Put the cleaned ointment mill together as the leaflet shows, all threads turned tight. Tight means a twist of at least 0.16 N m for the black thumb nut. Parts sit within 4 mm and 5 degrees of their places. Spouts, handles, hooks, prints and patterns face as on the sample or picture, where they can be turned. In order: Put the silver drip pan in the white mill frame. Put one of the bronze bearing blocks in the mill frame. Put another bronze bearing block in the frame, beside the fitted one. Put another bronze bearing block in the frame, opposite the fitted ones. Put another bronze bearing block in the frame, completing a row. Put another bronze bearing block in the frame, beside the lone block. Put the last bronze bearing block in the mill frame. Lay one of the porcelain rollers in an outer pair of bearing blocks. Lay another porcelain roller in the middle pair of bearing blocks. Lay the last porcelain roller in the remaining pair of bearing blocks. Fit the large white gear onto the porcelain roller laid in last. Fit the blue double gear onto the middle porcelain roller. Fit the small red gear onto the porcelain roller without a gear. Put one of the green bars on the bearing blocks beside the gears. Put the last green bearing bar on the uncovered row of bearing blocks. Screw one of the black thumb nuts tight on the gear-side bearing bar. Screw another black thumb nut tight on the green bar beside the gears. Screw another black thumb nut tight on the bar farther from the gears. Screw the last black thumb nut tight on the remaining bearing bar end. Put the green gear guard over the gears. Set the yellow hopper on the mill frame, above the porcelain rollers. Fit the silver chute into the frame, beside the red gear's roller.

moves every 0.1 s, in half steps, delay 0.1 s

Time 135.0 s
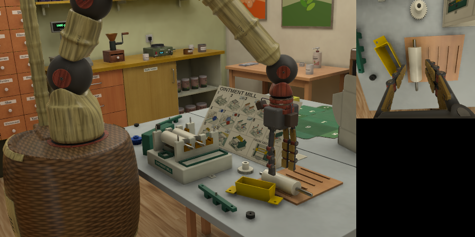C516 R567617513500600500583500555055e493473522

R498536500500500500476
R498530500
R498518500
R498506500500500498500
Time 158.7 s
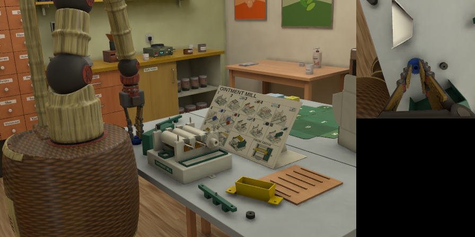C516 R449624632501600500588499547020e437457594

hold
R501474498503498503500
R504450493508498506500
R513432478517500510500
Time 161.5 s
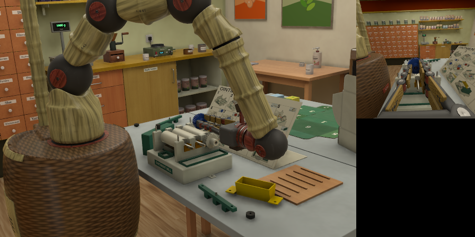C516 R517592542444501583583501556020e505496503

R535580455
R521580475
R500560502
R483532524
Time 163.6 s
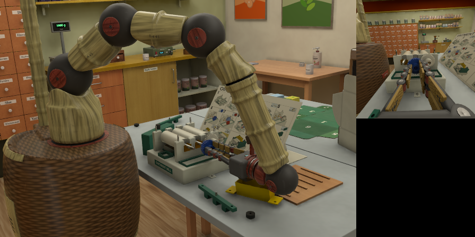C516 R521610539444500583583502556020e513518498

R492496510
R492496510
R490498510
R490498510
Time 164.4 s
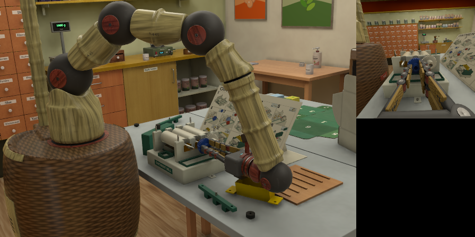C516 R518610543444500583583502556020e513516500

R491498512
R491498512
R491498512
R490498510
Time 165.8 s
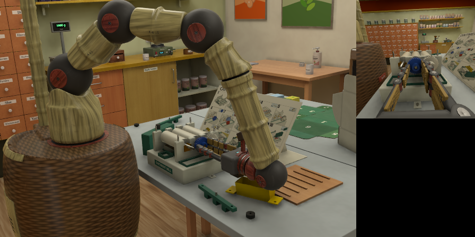C516 R516610546444500583583501556033e513515502

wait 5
R500496498
hold
hold
hold
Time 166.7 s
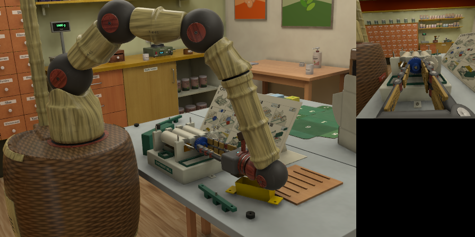C516 R516610546444500583583501556033e512515502

R510496481
R522492464
R527468465
R519442483
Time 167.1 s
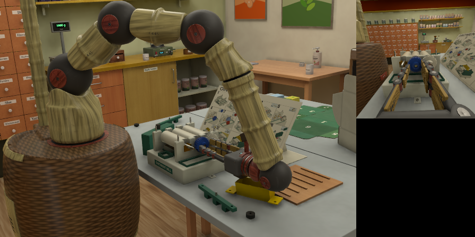C516 R520609541444500583583501556033e512515499

R499428523
R475428561
R466434584
R465440588500500498500
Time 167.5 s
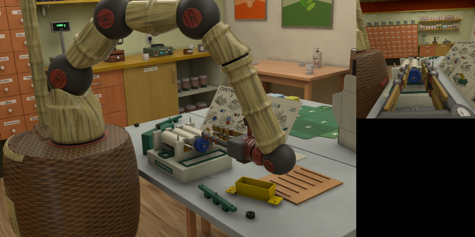C516 R518595548444501583583501556033e509500506

R468446592490500494500
R468450594481500488500
R471454597474500485500
R474458600472500484500
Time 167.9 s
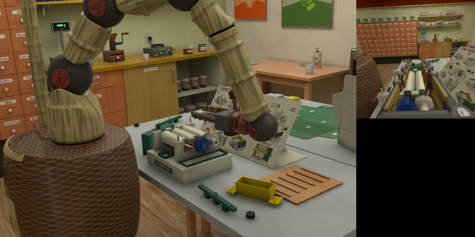C516 R513586565444509582583502556033e502486517

R481462603472502484500
R485464604474502484500
R487470604473500482500
R492474607473500482500
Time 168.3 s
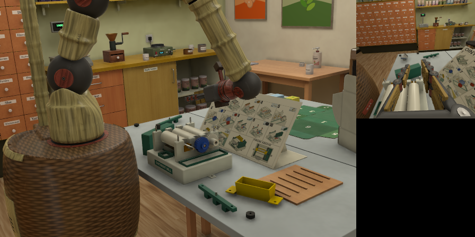C516 R508577589447535577583503555033e484464536

R496478608474502484500
R500482609474504484500
R507488609473502482500
R511492608471502482500
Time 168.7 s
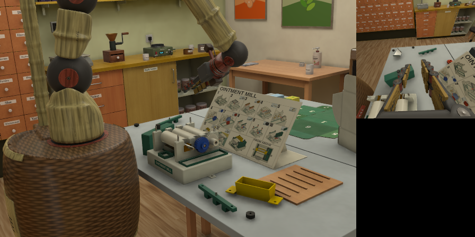C516 R508574612453556568584504554033e472455549

R516498607474502484500
R520504606474504484500
R524512605473504482500
R528516602473502482500
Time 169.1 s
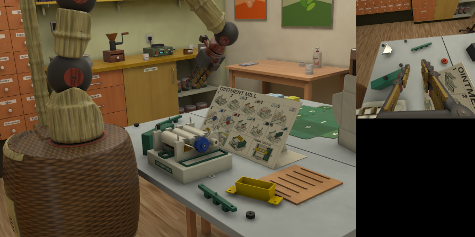C516 R512575635462575555585505553033e468454561

R531522600473502482500
R535528597475502481500
R536538594475504481500
R535546590475504481500
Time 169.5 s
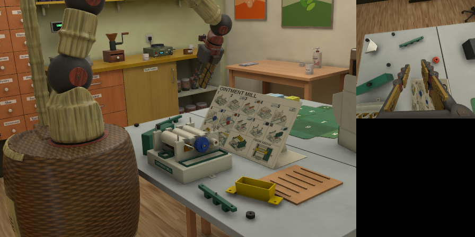C516 R519581657473588538586504551033e471461577

R536556584473502480500
R536564576473502480500
R532576567475504479500
R527584555477504481500
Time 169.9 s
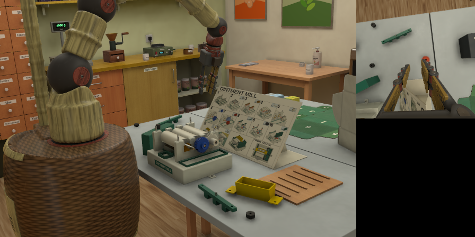C516 R527594675485597519587503549033e475475596

R519586539478502483500
R514580524479502482500
R506566509484502485500
R502548501490502490500
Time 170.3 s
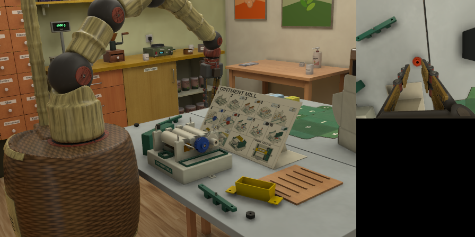C516 R530610682496600504588502548033e476487606

R501524498
hold
hold
hold
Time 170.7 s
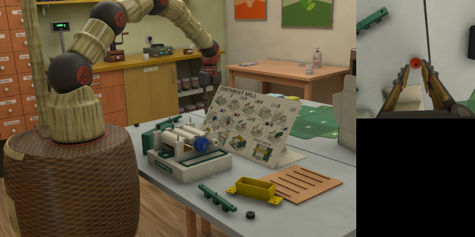C516 R531616683500600500588500547033e476492610

hold
hold
R501496496
hold
hold
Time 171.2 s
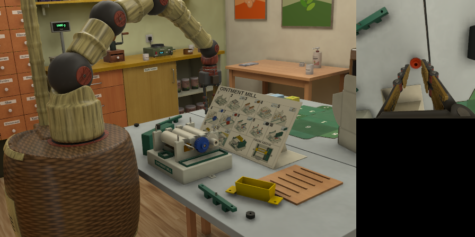C516 R531617683500600500588500547033e476492610

hold
R499516496
R499534496500498500477
R497536497
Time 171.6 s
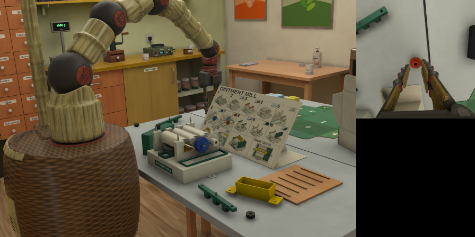C516 R531619682500600500588500547033e477494611

R500522498
R500506498
hold
hold
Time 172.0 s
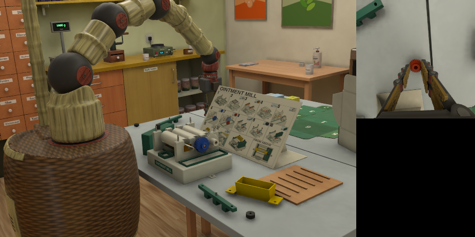C516 R531624682500600499588500548028e478496611

hold
hold
hold
hold
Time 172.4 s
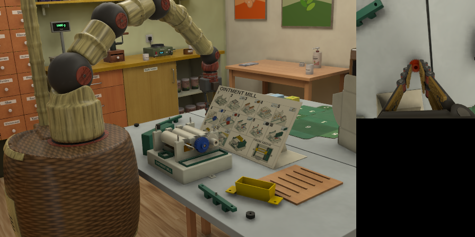C516 R531624682500600500588500548020e478496611

hold
hold
hold
R497472497502500500500
R497444497505500503500
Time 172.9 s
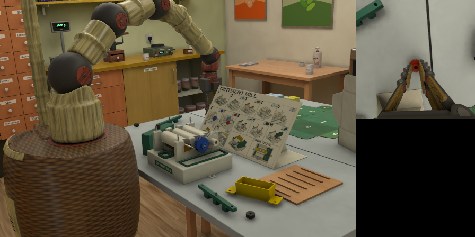C516 R531623682500600500588500548020e477495611

R495414495512500507500
R489400486517498512500
R484394475520498514500
R477396462520498514500
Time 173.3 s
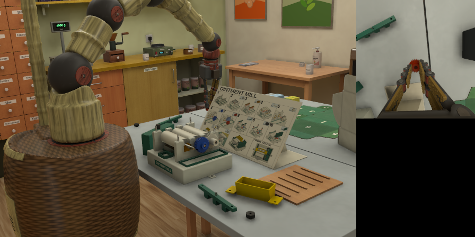C516 R529606681495599510588500548020e476485605

R473406447520498516500
R473416434520498516500
R474428422520498516500
R475434411520498514500
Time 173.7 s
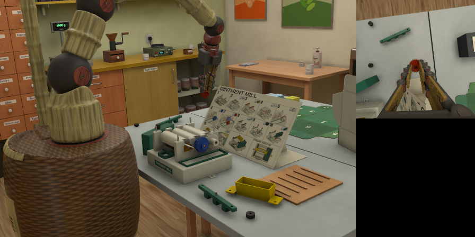C516 R524587669485596524587501549020e472468589

R476444405520498514500
R475452401520498516500
R477462399520496516500
R480468396520496514500
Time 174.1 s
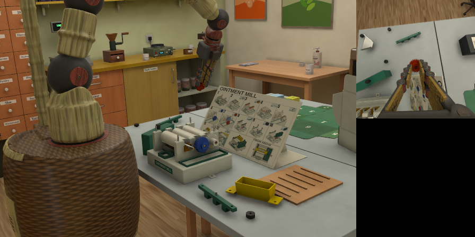C516 R518575647474588540586502551020e467454568

R482476393520498514500
R483482391520498514500
R485486391520498514500
R487492390520498514500
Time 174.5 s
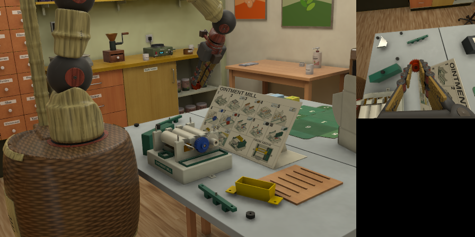C516 R515571624466578553586503552020e465450554

R489498390520498514500
R491502389520496514500
R493506389520496514500
R493512389520498514500
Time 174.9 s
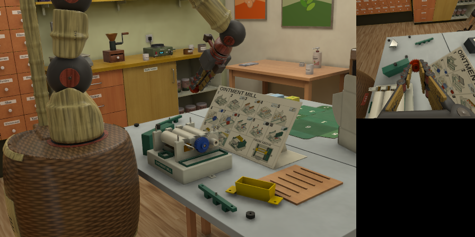C516 R513571604459567562585503553020e468451545

R493516391520498514500
R493520391520498514500
R496526392520498514500
R498528394520498514500
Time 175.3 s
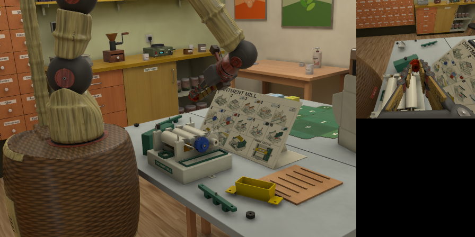C516 R512576578452550572584503554020e480459530

R498532396519496512500
R499538398519498512500
R499542400520498514500
R502546401520498514500
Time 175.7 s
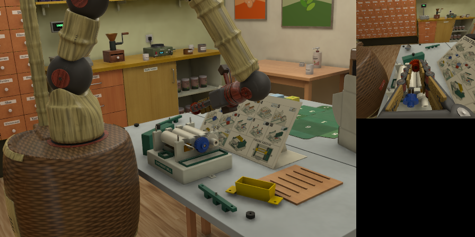C516 R512582559448536577584502555020e489468519

R503552405519498512500
R504556409521498512500
R504562413521498512500
R504568421520498514500
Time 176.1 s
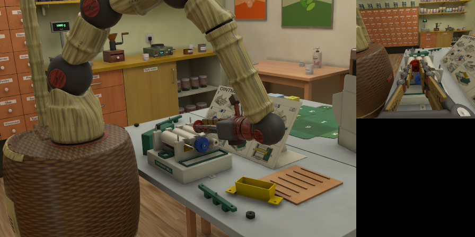C516 R514593539445519581583501556020e501487503

R501572442517500512500
R496570466517500510500
R485548499512500507500
R480524521507500504500
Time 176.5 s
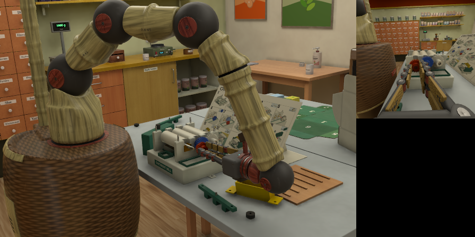C516 R514609528444502583583501556020e509514491

R484508520
hold
R498498500
hold
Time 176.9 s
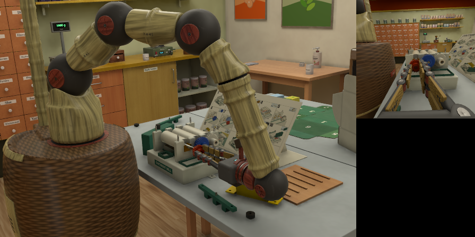C516 R513610531444501583583501556020e510515492

hold
hold
R497498503
R495498505
hold
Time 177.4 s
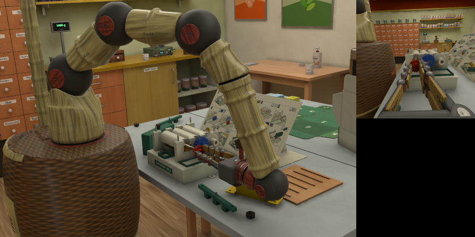C516 R513610531444501583583501556020e510515492

hold
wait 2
R495496505
R492496510
R493496512
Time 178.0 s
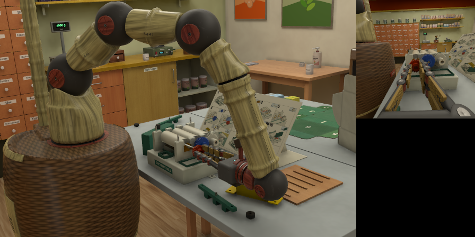C516 R512610532444501583583501556020e510515492

R492498510
R492498510
R492498510
R492496510
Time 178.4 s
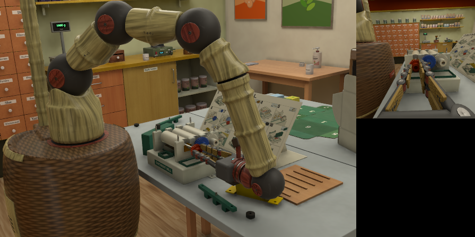C516 R511610534444500583583501556020e510514494

R490498510500500500500
R490498510
R491498512
R491496512
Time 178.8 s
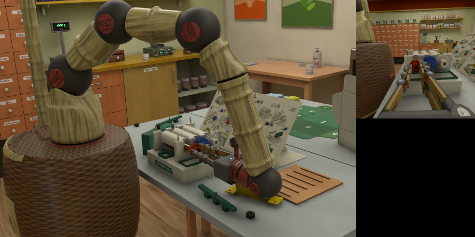C516 R509610536444500583583501556020e510514494

R491496512
R490498510
R490498510
R490498510
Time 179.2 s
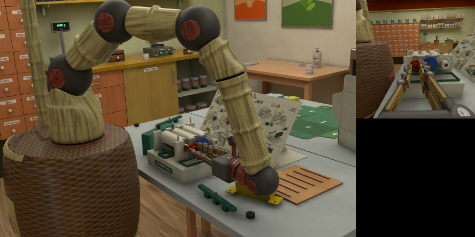C516 R508610538444500583583501556020e510513495

R492498510
hold
hold
hold
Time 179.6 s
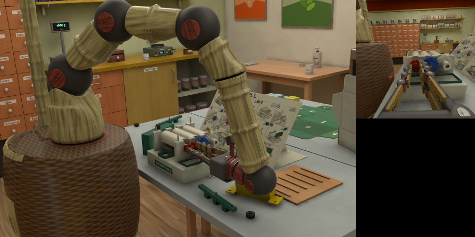C516 R507610540444500583583501556020e510513496

R496498501500500498513
hold
hold
hold
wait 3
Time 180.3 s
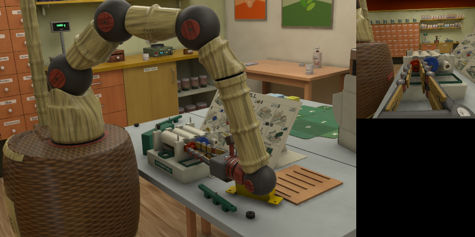C516 R507610540444500583583500556023e510513496

hold
hold
hold
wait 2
R507496488496500499495
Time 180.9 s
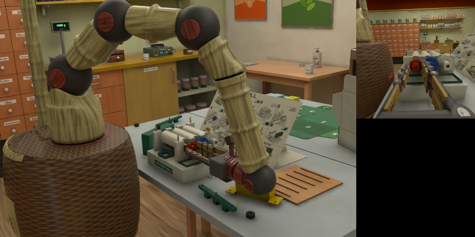C516 R507610540444500583583500556033e510513496

R516496474491500496500
R517496467481500488500
R511498469471500482500
R509496469466500479500
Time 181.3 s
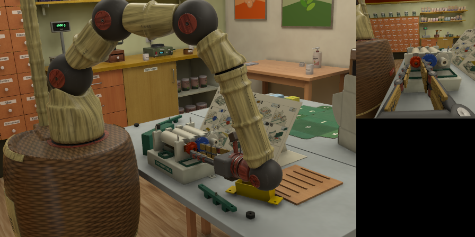C516 R510611534444512582583502556028e508509494

R509496467464500479500
R508496465464500479500
R508498465464500479500
R506498466466500479500
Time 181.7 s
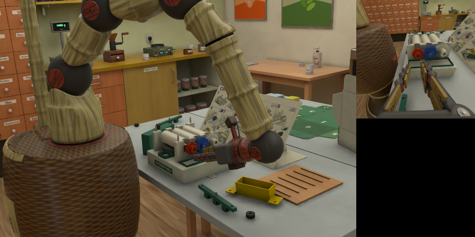C516 R513611526450544574584503555028e499490496

R506496466466500479500
R506496466464500479500
R506498466464502479500
R504498466466502479500
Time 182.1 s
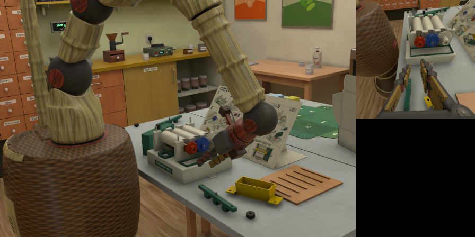C516 R514611519457565562584504553028e492480499

R504498464466500479500
R506498464466500479500
R506498464464502479500
R506500464464502479500
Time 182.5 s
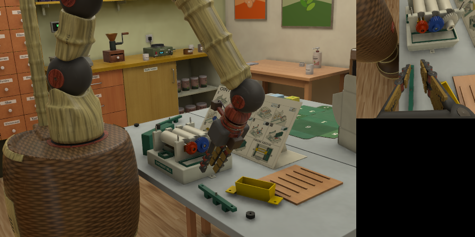C516 R516611511470584544586504551028e482468504

R506500464466502479500
R504502464466502479500
R504504464466502479500
R503510467466502479500
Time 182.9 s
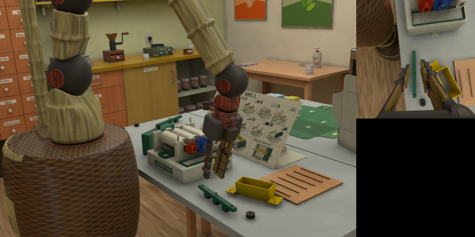C516 R518612503485596522587502549028e473461510

R503512470468502479500
R502514481474502484500
R500514492483502490500
R500508498490500494500
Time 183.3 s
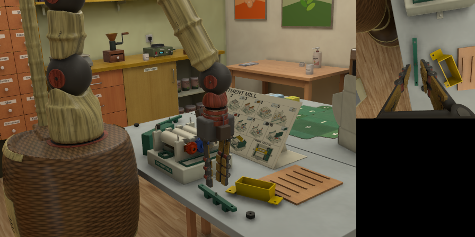C516 R519616498499600501588500547028e468458515

R498502499
R496498501500500500500
R496496501
hold
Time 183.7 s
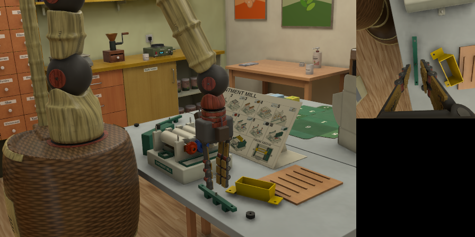C516 R519616498500600500588500547028e467458515

hold
hold
R498512500
R498526500
R498532500
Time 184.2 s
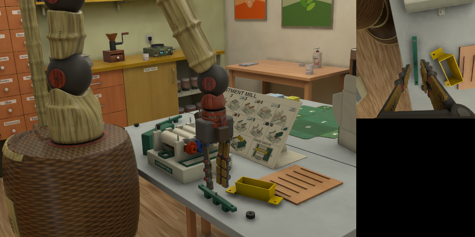C516 R519618498500600500588500547028e470460514

R498528500500500498472
R496522501
R494516501
R498506500
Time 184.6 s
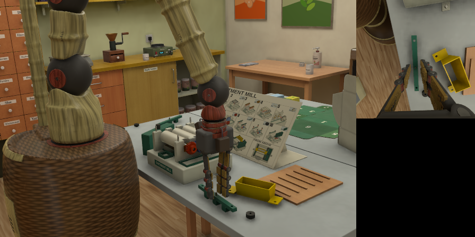C516 R519625498500600500588500547028e473463513

hold
hold
hold
hold
